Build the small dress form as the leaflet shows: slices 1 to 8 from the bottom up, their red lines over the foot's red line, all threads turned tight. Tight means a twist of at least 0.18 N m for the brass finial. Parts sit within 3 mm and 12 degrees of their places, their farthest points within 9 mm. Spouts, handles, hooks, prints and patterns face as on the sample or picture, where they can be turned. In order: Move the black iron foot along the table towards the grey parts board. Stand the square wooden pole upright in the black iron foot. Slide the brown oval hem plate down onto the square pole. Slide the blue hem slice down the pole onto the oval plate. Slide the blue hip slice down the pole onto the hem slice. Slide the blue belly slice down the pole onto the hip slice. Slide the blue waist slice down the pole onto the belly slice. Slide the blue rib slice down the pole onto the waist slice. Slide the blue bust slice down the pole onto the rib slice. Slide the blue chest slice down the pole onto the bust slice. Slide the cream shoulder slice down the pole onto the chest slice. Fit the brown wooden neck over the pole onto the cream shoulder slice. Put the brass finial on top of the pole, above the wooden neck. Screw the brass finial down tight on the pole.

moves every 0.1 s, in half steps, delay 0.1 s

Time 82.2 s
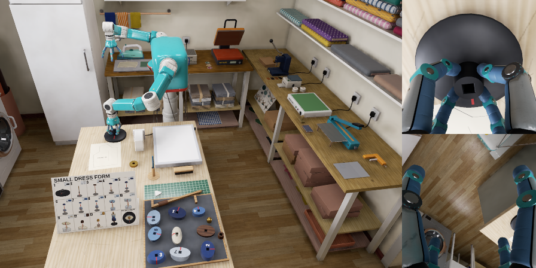C537 R343721776500600501517501401126t500427623i572500623m500572623r428500623e348697841 L364808658502600499574499567032t500522622i523500622m500477622r477500622e431735643

L496494511m501543465
Lm501543465
Lm501543465
Lm501543465
Lm501543465
Lm501543465
L497492508m501543465
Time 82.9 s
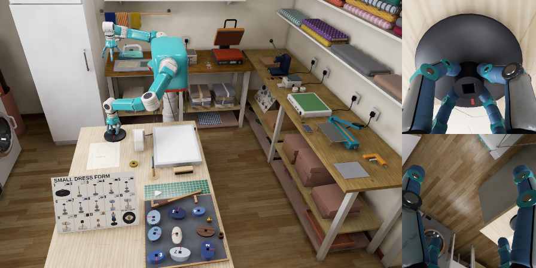C537 R343721776500600501517501401126t500427623i572500623m500572623r428500623e348697841 L363808658502600499576500566032t500522622i523500622m500477622r477500622e431735643

L497488508m501543465
L497486508m501543465
L496482506m501543465
L498478505m501543465
L498474505m501543465
L498472505
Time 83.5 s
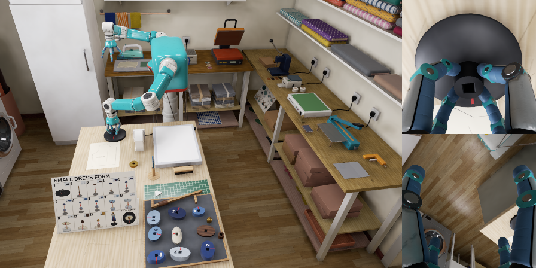C537 R342721776500600501517501401126t500427623i572500623m500572623r428500623e348697841 L363808659502600499576499565032t500522622i523500622m500477622r477500622e431734642

L497470504501502502500
L497468504
hold
hold
hold
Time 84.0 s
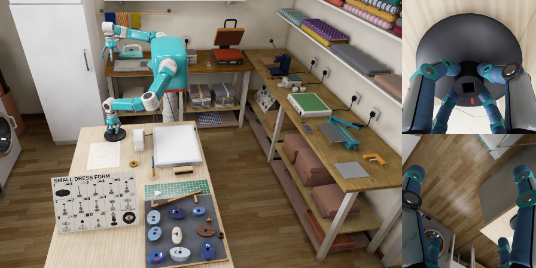C537 R342721776500600501517501401126t500427623i572500623m500572623r428500623e348697841 L363808659502600500576499565032t500522622i523500622m500477623r477500623e431734642

hold
L501468502
L499464503
L499460503
L500460504
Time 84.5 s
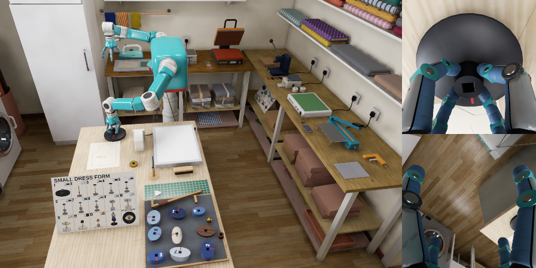C537 R342721776500600501517501401126t500427623i572500623m500572623r428500623e348697841 L363806659502600500576499565032t500522622i523500622m500477623r477500623e431733642

L500444504
hold
hold
hold
L503476496498496501500
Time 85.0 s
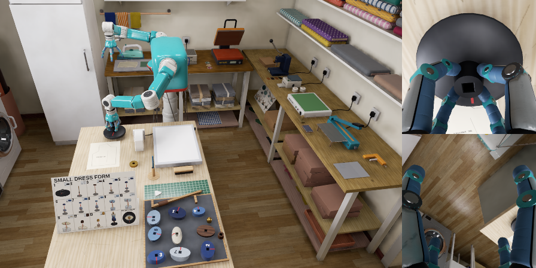C537 R342721776500600501517501401126t500427623i572500623m500572623r428500623e348697841 L363803659502600500576498565032t500522622i523500623m500477623r477500623e431732642

L505472488499490503500
L511472477499480503500
L515472468499470503500
L517474462500466500500
L516472461501464502500
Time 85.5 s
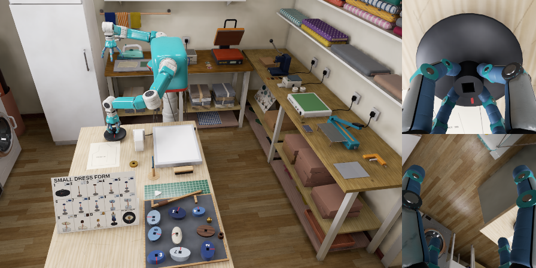C537 R342721775500600501517501401126t500427623i572500623m500572623r428500623e348697841 L366803652502600500562499579032t500522622i523500623m500477623r477500623e435730641

L516470461499464503500
L518470460498462501500
L518472460498462501500
L518472460499462503500
L515472459499464503500
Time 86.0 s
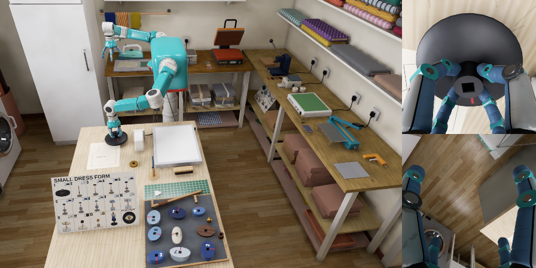C537 R342721775500600501517501401126t500427623i572500623m500572623r428500623e348697841 L371803640502600500531500595032t500522622i523500623m500477623r478500623e440727639

L515472459499464503500
L516472461498462501500
L518470460498462501500
L518470460498462501500
L518472460499462503500
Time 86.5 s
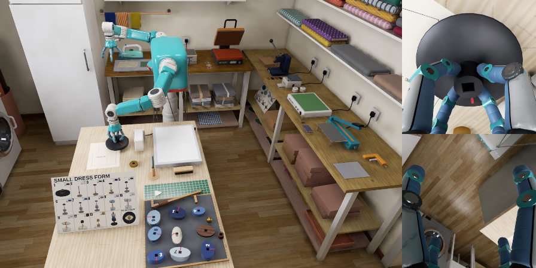C537 R342721775500600501517501401126t500427623i572500623m500572623r428500623e348697841 L375803628502600500497500600032t500522622i523500623m500477623r477500623e443725639

L516472461499462503500
L519472462499464503500
L521472465498466501500
L523472466498466501500
L522474469500466500500
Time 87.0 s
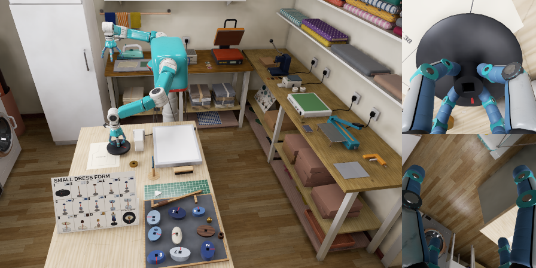C537 R342721775500600501517501401126t500427623i572500623m500572623r428500623e348697841 L380803618502600500464501593032t500522622i523500623m500477623r477500623e446724638

L522474469499466503500
L523474471499468503500
L524472472498468501500
L524472472498468501500
L521472474498470501500
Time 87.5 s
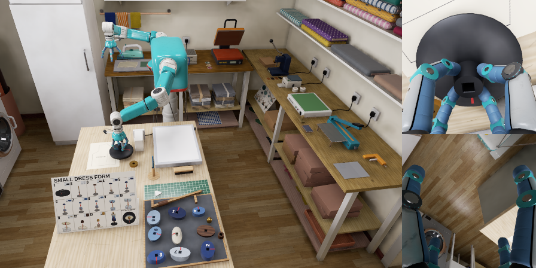C537 R342721775500600501517501401126t500427623i572500623m500572623r428500623e348697841 L386804610502600500438501578032t500522622i523500623m500477623r477500623e448723638

L517472480498478501500
L511472490498486501500
L505472497
hold
hold
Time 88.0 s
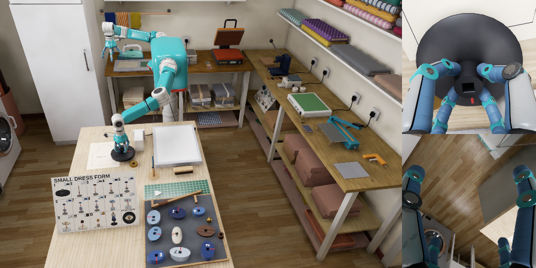C537 R342721775500600501517501401126t500427623i572500623m500572623r428500623e348697841 L389805606502600500429502571032t500522622i523500623m500477623r477500623e448723638

hold
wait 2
L500466504
L501462506
hold
hold
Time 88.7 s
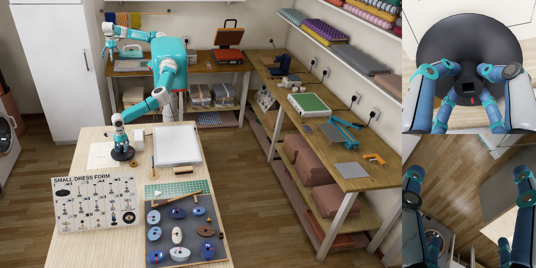C537 R342721775500600501517501401126t500427623i572500623m500572623r428500623e348697841 L389804607502600500429501571032t500522622i523500623m500477623r477500623e449723638

hold
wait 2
L501474502
L501478502
L501482502
L502482504
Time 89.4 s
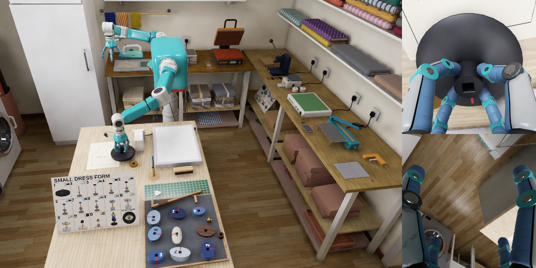C537 R342721775500600501517501401126t500427623i572500623m500572623r428500623e348697841 L389805606502600500429502571032t500522622i523500623m500477623r477500623e448723638

L502482504
L502482504
L501482502
L501482502
L502480504
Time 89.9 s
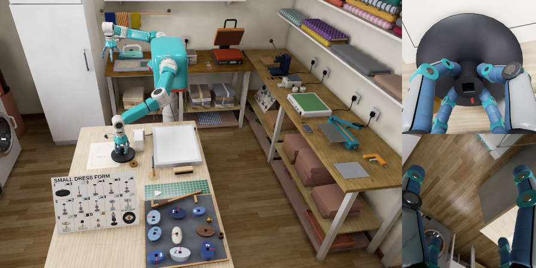C537 R342721775500600501517501401126t500427623i572500623m500572623r428500623e348697841 L389808606502600500429502571032t500522622i523500623m500477623r477500623e448725638

L502480504
L502480504
L502482504
L502486504
L502488504
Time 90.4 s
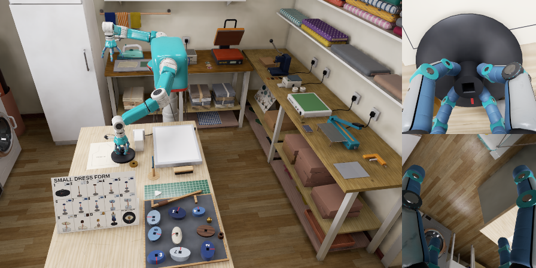C537 R342721776500600501517501401126t500427623i572500623m500572623r428500623e348697841 L389808606502600499429502571032t500522622i523500622m500477623r477500623e447726639

hold
hold
L504492503
L504512503t500475485i464500475m500536475r536500475
Lt500491496i486500494m500514494r514500494
Lt500501500i501500500m500499500r500500501
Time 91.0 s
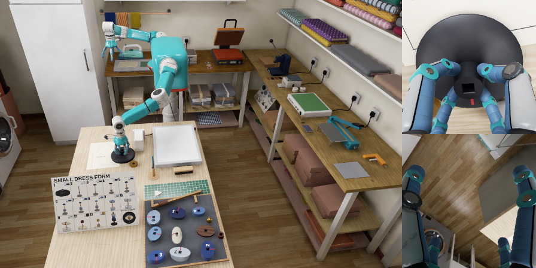C537 R343721777500600501517501401126t500427623i572500623m500572623r428500623e348697841 L388809606501600499429502571033t500523622i523500623m500477623r477500623e447727639

L504512503t500502500i502500500m500498500r498500500
Lt500503500i503500500m500498500r498500500
Lt500503500i503500500m500497500r497500500
L504508504502500499500t500513500i513500500m500487500r487500500
Lt500520500i520500500m500477499r476500499
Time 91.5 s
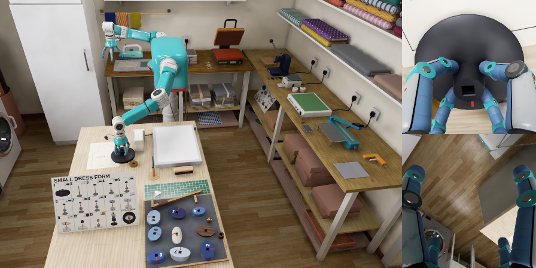C537 R343721776500600501517501401126t500427623i572500623m500572623r428500623e348697841 L388810607501600499429501571046t500529623i529500623m500470623r472500623e447727639

Lt500519500i520500500m500479499r470500498
Lm500483499r473500497
L504502500m500494500r479500497
Li506500501m500499501r495500500
Li507500500r507500502
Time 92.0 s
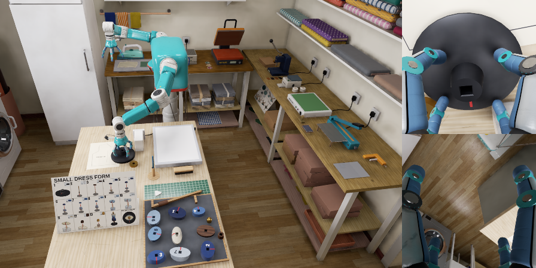C537 R343721776500600501517501401126t500427623i572500623m500572623r428500623e348697841 L389810607501600500429501571085t500548623i545500623m500450623r440500621e447727639

Li507500500r511500502
Li507500500m500502500
Li502500500r505500501
Li499500500
Li498500500r504500501
L501492502i498500500
L501482502r505500501
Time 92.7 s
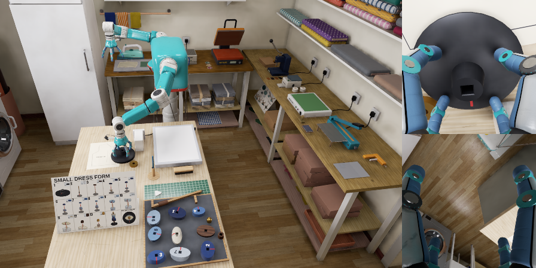C537 R343721776500600501517501401126t500427623i572500623m500572623r428500623e348697841 L389810607502600500429502571084t500548623i551500623m500451623r448500623e447727639

L502460499m500499500r502500500
L503442501r499500500
L500432504r499500500
L496428511501502497500
L490426525500508496500
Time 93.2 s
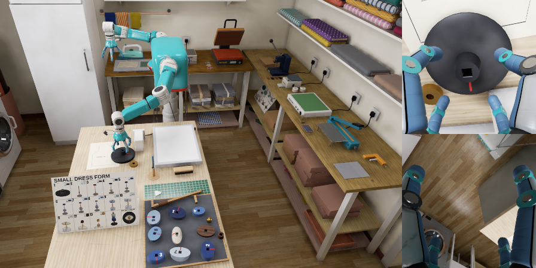C537 R343721776500600501517501401126t500427623i572500623m500572623r428500623e348697841 L388797607502600500429502571084t500548623i550500623m500451623r451500623e449718638

L482426540501512493500
L475426557498518487500
L466426575499522485500
L458426590497528481500
L453426604496532479500
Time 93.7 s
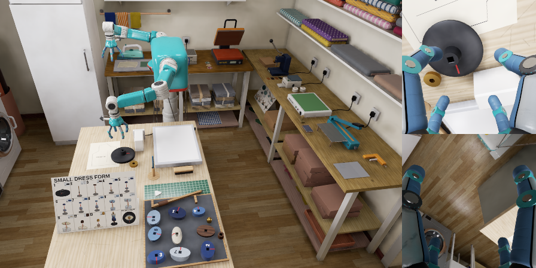C537 R343721776500600501517501401126t500427623i572500623m500572623r428500623e348697841 L381778621512599498441508581085t500548623i550500623m500451623r451500623e444713638

L451426607494532479500
Re500498500 L452426609494532479500e412500517
Re500498500 L450426610494532479500e405476525
Re500500500 L452426609492532479500e401458534
L452430606490532480500e403442544
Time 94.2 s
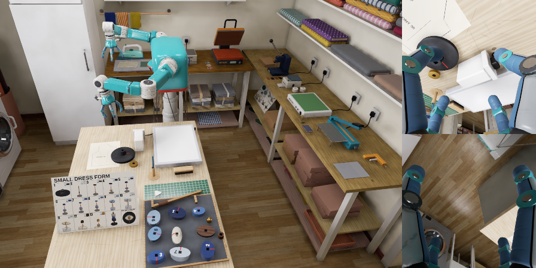C537 R343721776500600501517501401126t500427623i572500623m500572623r428500623e348696842 L367758650528595486472522593085t500548623i550500623m500451623r451500623e421710644

L453432604489532483500e409424554
L453430604490532485500e411410569
L453426608488532484500e412402588
L452424609486532485500e418406604
L450424610486532485500e426412620
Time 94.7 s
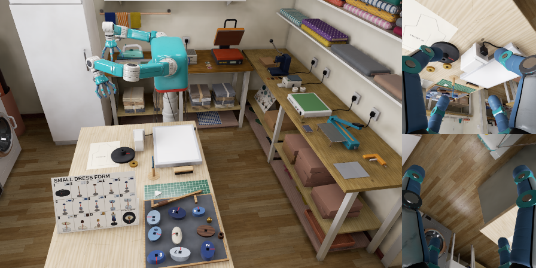C537 R343721776500600501517501401126t500427623i572500623m500572623r428500623e348696841 L354740678536587465505536593085t500548623i550500623m500451623r451500623e397687664

L453428608485532487500e440416630
L457432602486530489500e455426634
L468446579487524493500e472448610
L480464550491516496500e486470574
L491482522496508497500e494488537
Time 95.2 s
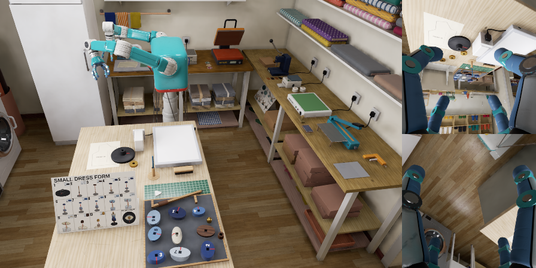C537 R343721776500600501517501401126t500427623i572500623m500572623r428500623e348696842 L342723702533577445532545583085t500548623i550500623m500451623r451500623e386671694

Le497496513
hold
hold
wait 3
L502502499
L504504498
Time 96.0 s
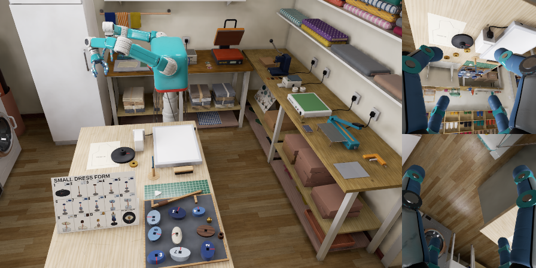C537 R343721776500600501517501401126t500427623i572500623m500572623r428500623e348696842 L341722703533576444534546582085t500548623i550500623m500451623r451500623e386670695

L504504498
L502500499
hold
hold
hold
B495500500
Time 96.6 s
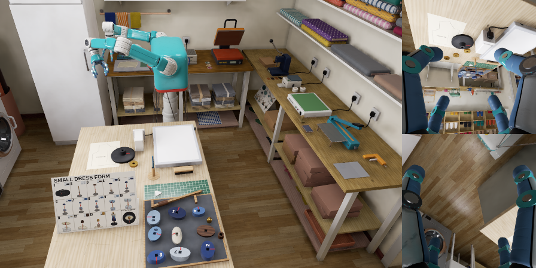C537 R343721776500600501517501401126t500427623i572500623m500572623r428500623e348696842 L341723703533576444534546582085t500548623i550500623m500451623r451500623e386670695

B488500500
B479500500
B470500500
B462500500
B455500500
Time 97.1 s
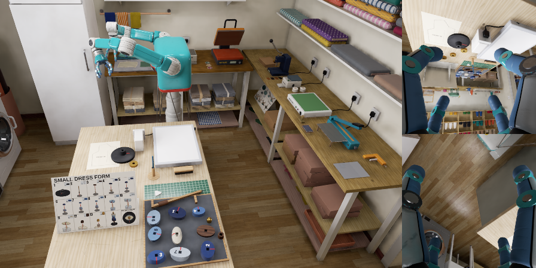C537 R353721778500600501517501401126t500427623i572500623m500572623r428500623e361696844 L352723705533576444534546582085t500548623i550500623m500451623r451500623e398670697

B447500501
B442500501
B437500501
B433500501
B430500501
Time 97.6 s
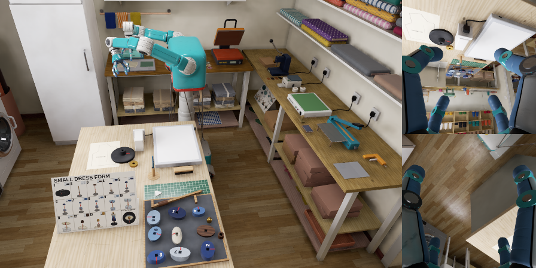C537 R383721783500600501517501401126t500427623i572500623m500572623r428500623e392696849 L381723710533576444534546582085t500548623i550500623m500451623r451500623e430670702

B429500501
B429500501
B431500502
B433500502
B436499502
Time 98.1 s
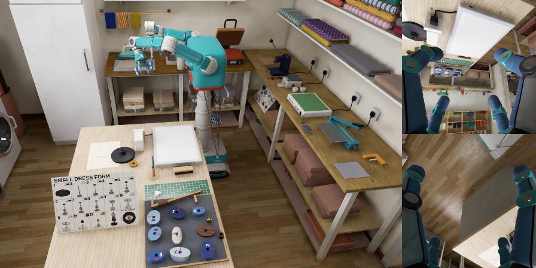C537 R420721790500600501517501402126t500427623i572500623m500572623r428500623e429696856 L419723717533576444534546582085t500548623i550500623m500451623r451500623e467670709

L504496500 B441500501
B446500499
B453500499
B460500499
B469500499
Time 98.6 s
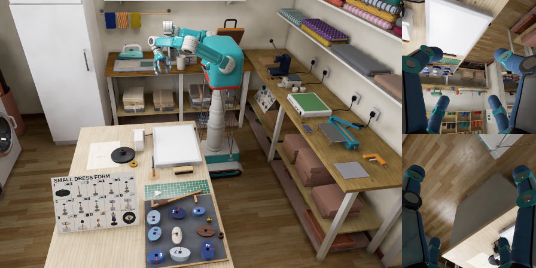C537 R449721795500600501518501402126t500427623i572500623m500572623r428500623e455696860 L448722721533576444533546583085t500548623i550500623m500451623r451500623e494670714

B477500499
B486500499
B495500500
B499500503
B500500510
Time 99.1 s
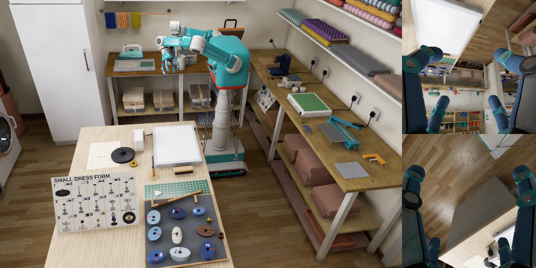C537 R457721796500600501518501402126t500427623i572500623m500572623r428500623e462696861 L456722723533576444533546583085t500548623i550500623m500451623r451500623e500670715

B500500518
B500501526
B500501532
R501498497 L502498499 B499502538
B499504544
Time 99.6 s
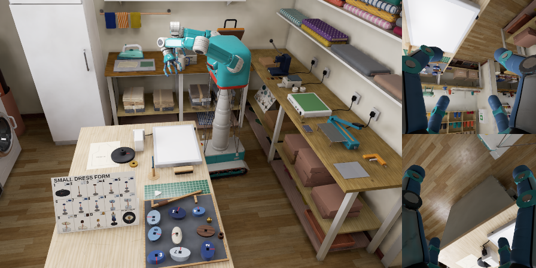C537 R458721789500600501526501403126t500427623i572500623m500572623r428500623e457696853 L463722716537576447526546585085t500548623i550500623m500451623r451500623e510670711

L504498498 B499505549
B499507554
B498509558
B498511564
R502498499 B498513569
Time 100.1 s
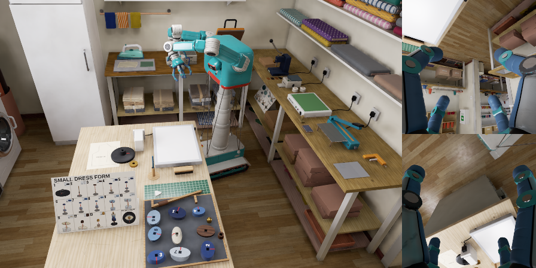C537 R463721772500600501544501410126t500427623i572500623m500572623r428500623e450696834 L482723701547576455510546588085t500548623i550500623m500451623r451500623e530670705

L502496499 B499515575
L502498499 B500518578
L502498499 B501520581
B501523581
B502526581
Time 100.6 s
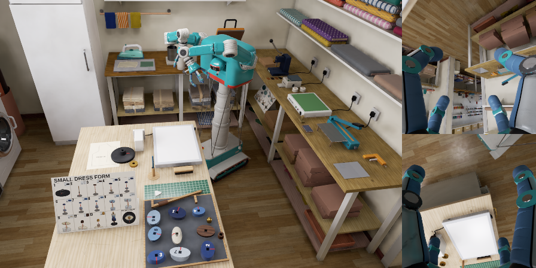C537 R477721749500600501567501426126t500427623i572500623m500572623r428500623e447696804 L515722687557576470485546588085t500548623i550500623m500451623r451500623e560670703

B502528581
B502532576
B501535571
B501537575
R502498499 B500540574
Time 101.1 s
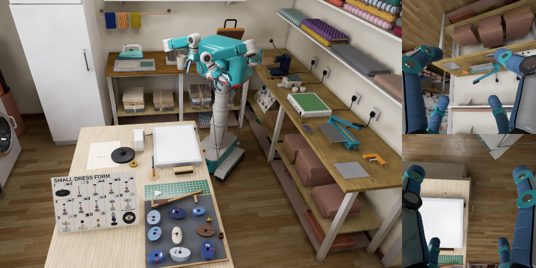C537 R498721728499600500587501451126t500427623i572500623m500572623r428500623e452696770 L554722680564576490458546578085t500548623i550500623m500451623r451500623e591670710

R504498498 L504498498 B500543571
L500498500 B500547567
B500550563
B500553554
B500556550
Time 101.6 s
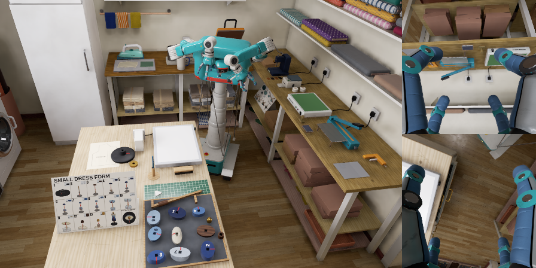C537 R524721712499600500598501481126t500427623i572500623m500572623r428500623e467696738 L592722685564576511435546561085t500548623i550500623m500451623r451500623e618670725

B499558546
B498561542
L500498500 B498564537
B498566532
B498568526
